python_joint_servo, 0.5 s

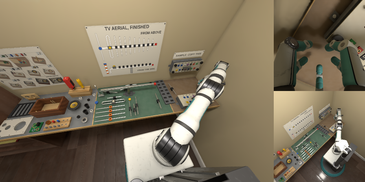R joints 57 68 35 0 77 -127, 472 -621 70, 0 0 -100, 33 94 0, 64, tips 0 -40 147, 31 -7 144, 24 32 146, -24 33 147, -38 -12 147. Torso joints 665. Base. Camera 18 166 758, 63 -14 -77, -23 -97 0
arm.servo_j([0.986, 1.188, 0.614, 0.000, 1.342, -2.220])
arm.gripper.move(0.064)
arm.move_thumb(0.000, -0.040, 0.147)
arm.move_index(0.031, -0.007, 0.144)
arm.move_middle(0.024, 0.032, 0.146)
arm.move_ring(-0.024, 0.033, 0.147)
arm.move_little(-0.038, -0.012, 0.147)
torso.move(0.665)
base.move(0.000, 0.000, 0.000)

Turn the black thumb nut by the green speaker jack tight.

arm.servo_j([1.018, 1.091, 0.796, 0.000, 1.255, -2.254])
arm.move_thumb(0.000, -0.040, 0.146)
arm.move_index(0.039, -0.017, 0.147)
arm.move_middle(0.024, 0.033, 0.147)
